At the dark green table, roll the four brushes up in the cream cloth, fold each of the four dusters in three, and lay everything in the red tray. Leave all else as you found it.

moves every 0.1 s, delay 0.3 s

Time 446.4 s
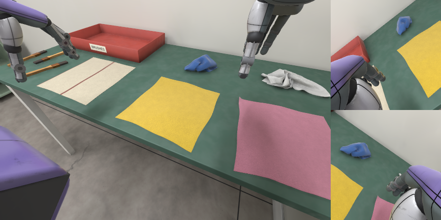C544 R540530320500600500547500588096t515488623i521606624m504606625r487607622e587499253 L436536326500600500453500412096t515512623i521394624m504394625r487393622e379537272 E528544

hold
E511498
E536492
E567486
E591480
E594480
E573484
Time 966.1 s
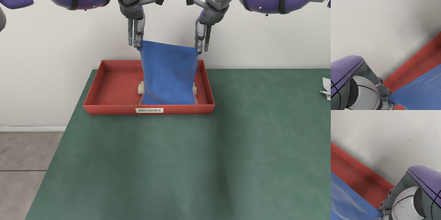C554 R531573375500598482500518598000t514543625i522549625m508550626r487547622e575509300 L474570377485598485500485401000t516453624i523446627m505457623r487453622e432510303 E500554

R500479495505500500500 L501483493504500502500
R500478497505500500500 L500482496504500503500
R500478498506500500500 L501480497504500503500
R501478499506500500500 L501480498505500503500
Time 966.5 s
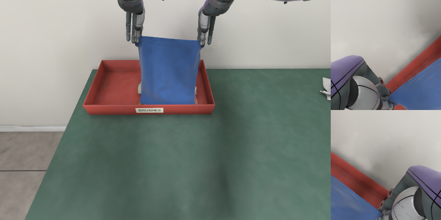C554 R531565373500599489500511599000t514543625i522549625m508550626r487547622e579504297 L474564373481598491501491400000t516453624i523446627m505457623r487453622e430505301 E500554

R501479499505500500500 L500480499506500502500
R500478499505500500500e504488492 L500480499506500502500
R500478499506500500500e504488492 L500479499506500502500
R500479500506500500500e504491493 L500480499505500503500
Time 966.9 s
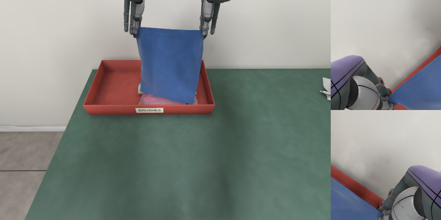C554 R531555373500600498500502600000t514543625i522548625m508550626r487547622e582499293 L474555372477597499501499400000t516453624i523446627m505457623r487453622e429499299 E500554

R501480502506500499500e501491495 L499480502506500503500
R501481505506500498500 L500481505506500503500
R500482508505500497500 L499484508505500503500
R500487510504500497500 L499488510504500503500
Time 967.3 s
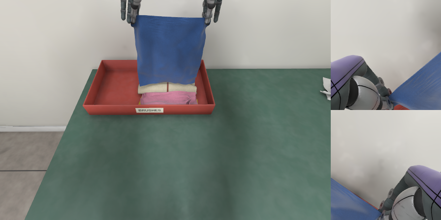C554 R531546373500600507500493600000t514543625i522548625m508550626r487547622e583495290 L474546373474596507501507400000t516453624i523446627m505458623r487453622e429495297 E500554

R501490509503500498500 L498490510503499503500
R502494507502500498500 L499493507
L500496503501500501500
hold
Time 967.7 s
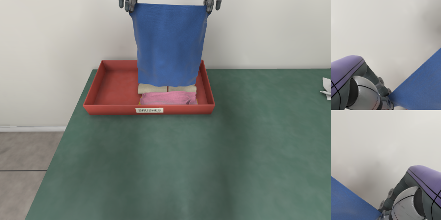C554 R532541376504599512499488599000t514543625i522548625m508550626r487547622e582493290 L474541376470595512500513401000t516453624i523446627m505458623r487453622e430493296 E500554

R500500500 L499500500
hold
hold
hold
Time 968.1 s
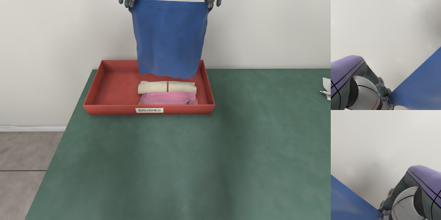C554 R532539378505599513499487599000t514543625i522548625m508550626r487547622e581493291 L474539377469594513500514401000t516453624i523446627m505458623r487453622e432493297 E500554

hold
hold
hold
hold
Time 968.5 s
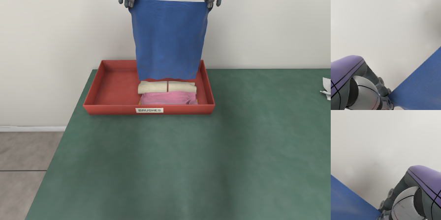C554 R532539378505599513499487599000t514543625i522548625m508550626r487547622e581493291 L474539377469594513500514401000t516453624i523446627m505458623r487453622e432493297 E500554

hold
hold
hold
hold
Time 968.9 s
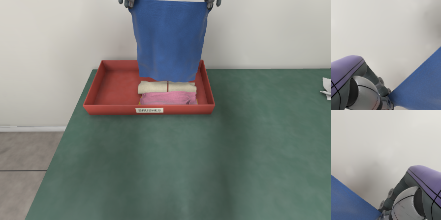C554 R532539378505599513499487599000t514543625i522548625m508550626r487547622e581493291 L474539377469594513501514401000t516453624i523446627m505458623r487453622e432493297 E500554

hold
hold
hold
hold
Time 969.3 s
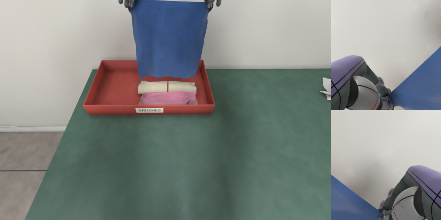C554 R532539378505599513499487599000t514543625i522548625m508550626r487547622e581493291 L474539377469594513501514401000t516453624i523446627m505458623r487453622e432493297 E500554

R500500504501500501500 L500501504501500499500
R500501508502501501500 L499502509502500499500e503500501
R500502513503501501500 L499505513503500499500
R500502516504500501500 L499506516504500498500
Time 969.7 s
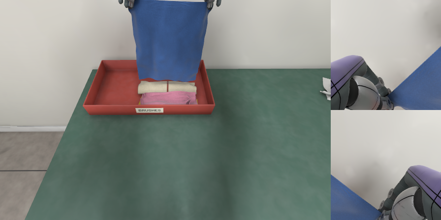C554 R532539378505599514499486599000t514543625i522548625m508550626r487547622e581493291 L474539378469594513501514401000t516453624i523446627m505458623r487453622e432493297 E500554

R500503516505500501500 L499510516504501498500
R500504515505500501500 L500510515504501498500
R500509513504500500500 L500511513504500499500
R501512511 L500514511
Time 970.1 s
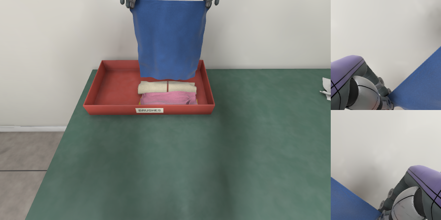C554 R532540384503598519500481598000t514543625i522548625m508550626r487547622e579495293 L473542384471594518500519402000t516453624i523446627m505458623r487453622e433496298 E500554

R501516504500500500500 L500516504
R500516497498500500500e501502500 L500516497498500499500
R500515490497500500500 L500514490497500499500
R500511486496500500500 L499512486496500500500
